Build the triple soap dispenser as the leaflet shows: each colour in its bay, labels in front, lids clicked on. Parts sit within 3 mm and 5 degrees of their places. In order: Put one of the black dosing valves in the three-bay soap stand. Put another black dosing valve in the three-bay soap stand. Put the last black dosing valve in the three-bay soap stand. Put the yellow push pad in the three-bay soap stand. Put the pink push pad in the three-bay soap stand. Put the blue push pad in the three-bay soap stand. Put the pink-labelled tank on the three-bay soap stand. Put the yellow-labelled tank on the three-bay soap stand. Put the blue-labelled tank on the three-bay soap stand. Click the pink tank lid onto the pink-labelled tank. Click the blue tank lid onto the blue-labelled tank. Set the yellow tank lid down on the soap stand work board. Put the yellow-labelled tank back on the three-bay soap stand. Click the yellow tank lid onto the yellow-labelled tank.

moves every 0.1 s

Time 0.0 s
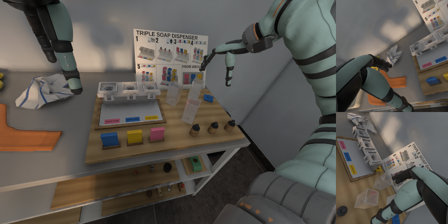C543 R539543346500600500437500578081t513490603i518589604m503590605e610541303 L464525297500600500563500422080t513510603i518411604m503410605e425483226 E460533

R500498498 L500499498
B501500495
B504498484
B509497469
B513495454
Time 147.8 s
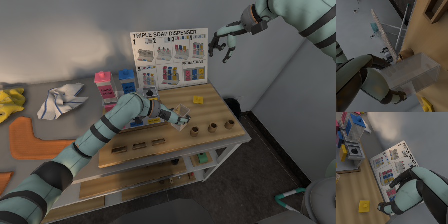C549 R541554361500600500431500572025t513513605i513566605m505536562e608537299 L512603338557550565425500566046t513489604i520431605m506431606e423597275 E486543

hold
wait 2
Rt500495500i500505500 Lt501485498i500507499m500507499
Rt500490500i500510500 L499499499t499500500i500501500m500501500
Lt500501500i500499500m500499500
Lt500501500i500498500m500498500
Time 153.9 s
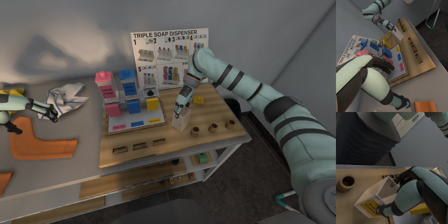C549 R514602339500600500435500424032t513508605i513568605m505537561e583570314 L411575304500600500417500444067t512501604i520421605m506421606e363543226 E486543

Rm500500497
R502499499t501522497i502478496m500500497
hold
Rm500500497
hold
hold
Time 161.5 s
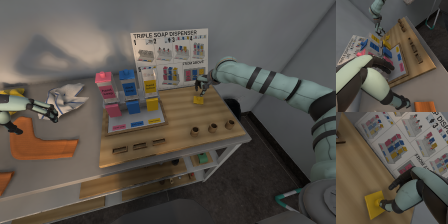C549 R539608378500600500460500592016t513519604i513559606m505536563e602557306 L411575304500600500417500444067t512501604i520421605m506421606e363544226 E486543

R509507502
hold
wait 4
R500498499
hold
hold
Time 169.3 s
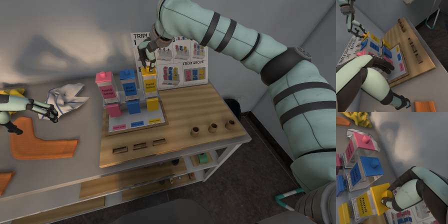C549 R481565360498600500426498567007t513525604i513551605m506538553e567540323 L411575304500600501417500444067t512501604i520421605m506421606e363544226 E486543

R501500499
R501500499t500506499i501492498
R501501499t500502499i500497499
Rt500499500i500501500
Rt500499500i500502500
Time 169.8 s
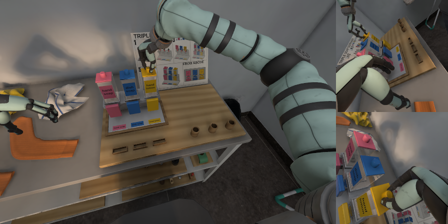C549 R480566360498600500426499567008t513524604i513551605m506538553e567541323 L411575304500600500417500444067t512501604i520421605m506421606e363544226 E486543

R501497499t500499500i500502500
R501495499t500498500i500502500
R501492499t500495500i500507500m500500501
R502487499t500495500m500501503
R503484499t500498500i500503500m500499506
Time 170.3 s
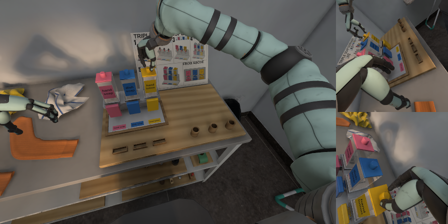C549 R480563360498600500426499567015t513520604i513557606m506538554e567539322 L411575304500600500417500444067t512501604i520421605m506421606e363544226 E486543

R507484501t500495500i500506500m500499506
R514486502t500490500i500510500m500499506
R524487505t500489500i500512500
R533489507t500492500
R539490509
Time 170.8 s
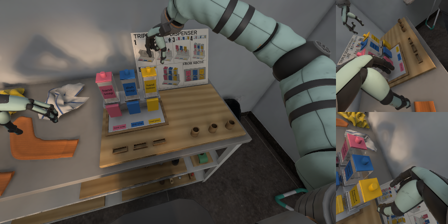C549 R488556362498600501426498567030t513510604i513568606m506537561e574536321 L411575304500600500417501444067t512501604i520421605m506421606e364544226 E486543

R542490509
R542490509
R541490509m500500501
R538490508
R535491507
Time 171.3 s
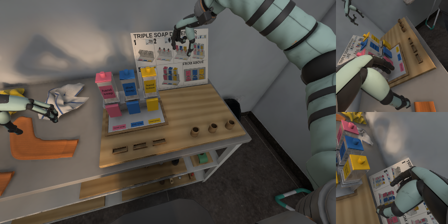C549 R512551368498600501426498567034t513508604i513571606m506537562e587535315 L411575304500600500417501444067t512501604i520421605m506421606e363544226 E486543

R528493506
R519495504
R510497502
hold
hold
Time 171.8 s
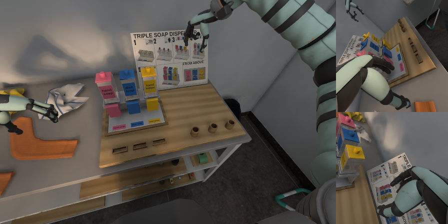C549 R521549371498600500426498567034t513508604i513571606m506537563e591535313 L411575304500600500417500444067t512501604i520421605m506421606e363544226 E486543

R500498498
hold
hold
hold
hold
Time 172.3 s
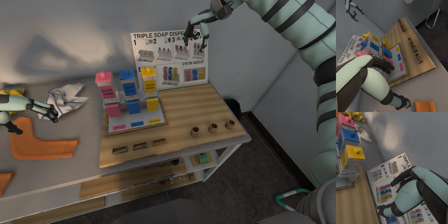C549 R521549370498600500426498567034t513508604i513571606m506537563e591535313 L411575304500600500417500444067t512501604i520421605m506421606e363544226 E486543

hold
hold
hold
hold
hold
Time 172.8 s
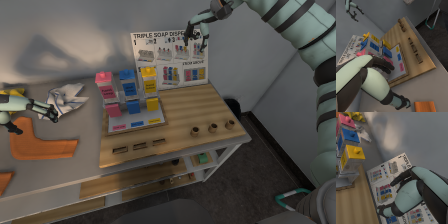C549 R521549370498600500426498567034t513508604i513571606m506537563e591535313 L411575304500600500417500444067t512501604i520421605m506421606e363544226 E486543

done
